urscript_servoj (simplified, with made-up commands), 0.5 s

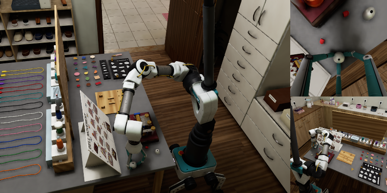R joints 127 -9 -118 69 -56 72 136, 548 218 12, 1 0 -100, -35 94 0, 37, tips 0 -23 199, 22 13 199, -22 13 200. Torso joints 176. Base. Camera 758 982 1228, -23 -71 -67, -96 26 6
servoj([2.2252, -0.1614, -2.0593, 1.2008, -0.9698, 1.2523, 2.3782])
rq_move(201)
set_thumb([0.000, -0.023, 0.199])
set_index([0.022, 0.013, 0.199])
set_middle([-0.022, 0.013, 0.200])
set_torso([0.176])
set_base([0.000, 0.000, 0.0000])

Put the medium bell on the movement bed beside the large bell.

servoj([2.2406, -0.1548, -2.0488, 1.2042, -0.9625, 1.2664, 2.3767])
rq_move(225)
set_thumb([0.000, -0.015, 0.198])
set_index([0.013, 0.008, 0.196])
set_middle([-0.013, 0.007, 0.197])
